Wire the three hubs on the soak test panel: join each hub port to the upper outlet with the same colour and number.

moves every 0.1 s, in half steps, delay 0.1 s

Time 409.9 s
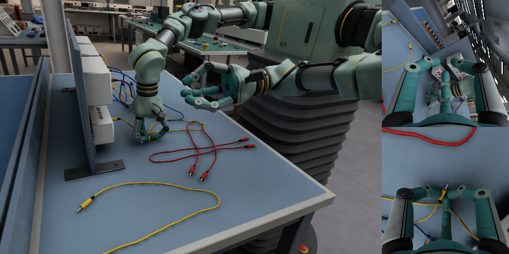C527 R474596411500600500400500498007t500483633i512506633m497504634e504513471 L502543374405510472490401497025t500521647i518490646m482490646e592512335

R550410526t500506497m504495494
R566396535i494497496m505495494
R563384540t500506497m506494494
R550380546500502500500i494497496m507493494 L502496505
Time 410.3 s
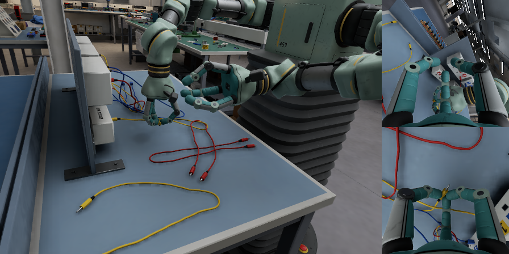C527 R483581415499600500400499498005t500485633i509505631m497504633e499500479 L502543374405510472490401497025t500521647i518490646m482490646e592512335

R524392541498526504500t500507496i493496495m507493493 L498498519
R500414535497558507500 L492498540
R477436527493584510500i491496494m509492491 L483498575
R463446525488594512500t500508495i491495494 L474498606e404542557
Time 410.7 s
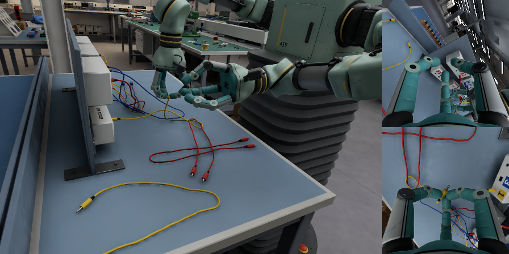C527 R486563421496600499402496519005t500485633i509505632m497504633e498485489 L501543378405510472490401497025t500521647i518490646m482490646e590513336

R450448524486596512500t500509495i490495493m510491490 L469498628e388556578
R441450525484596513500 L467498638e386562593
R442454523484588511500 L469498639499500502500e396566599
R448462519485578509500 L472498636e407564606
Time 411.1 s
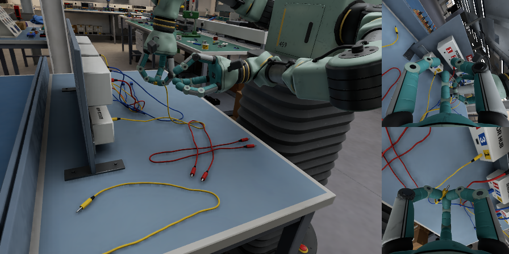C527 R477555425487599495429494570004t500485633i509505632m497505633e497480495 L495543399405510472490401497025t500521647i518490646m482490646e572522348

R463470515489558506500 L474498622
R475480509491538505500 L478498606
R489488504497520503500 L484498578
L490498553
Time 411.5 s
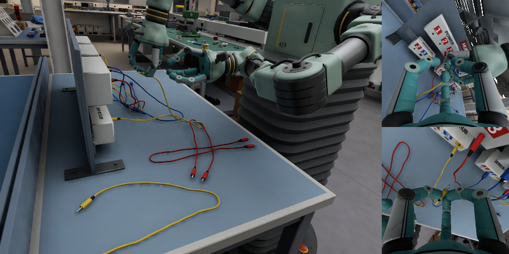C527 R470550427482598494456498590004t500485633i509505632m497505633e497478498 L490543420405510471491400497025t500521647i518490646m482490646e558534367

R502496501 L495496526
hold
hold
hold
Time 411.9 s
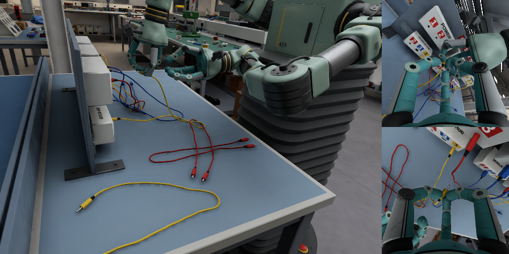C527 R469550427481598494458497591004t500485633i509505632m497505633e497477498 L489543425405510472491400497025t500521647i518490646m482490646e555537373

hold
L504498502
hold
R504498500
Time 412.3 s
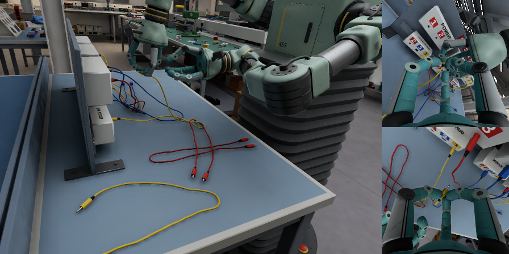C527 R469550427481598494458497591004t500485633i509505632m497505633e497477498 L489543425405509472491400497025t500521647i518490646m482490646e555537373

hold
hold
hold
L506496485
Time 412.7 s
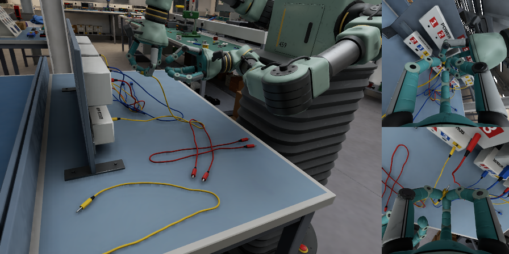C527 R470550427481598494458497591004t500485633i509505632m497505633e497477498 L489543425405510472491400497025t500521647i518490646m482490646e555537373

L512496466
L523496431e535460430
R503500499 L533498403
R507510494 L539496380
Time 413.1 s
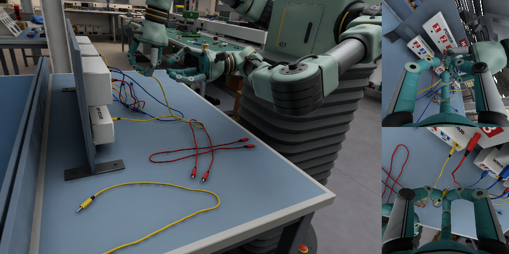C527 R469550427481598494458497591004t500485633i509505632m497505633e497477498 L491543418405509472491400497025t500521647i518490646m482490646e557535368

R512528488502500496500 L541496370
R520556478501498492500 L542496368e599424392
R526582470503498488500 L542496368
R531606463504498485500 L541496370
